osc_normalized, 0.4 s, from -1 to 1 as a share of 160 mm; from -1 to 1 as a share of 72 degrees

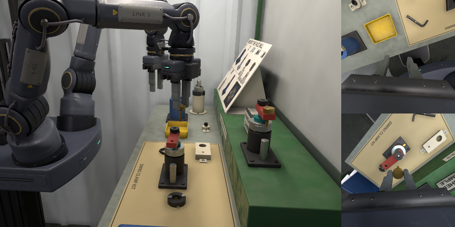R 508 -185 230, 0 0 -100, 61 80 0, 26. L 401 117 206, -1 0 -100, -43 -90 0, 43. Base. Camera 540 -916 442, -8 95 -31, 100 8 0

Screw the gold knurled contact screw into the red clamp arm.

[-0.102, -0.207, 0.000, 0.002, -0.004, 0.372, 1.00, -0.001, -0.002, 0.001, 0.000, 0.000, 0.000, 0.23, 0.000, 0.000, 0.000]
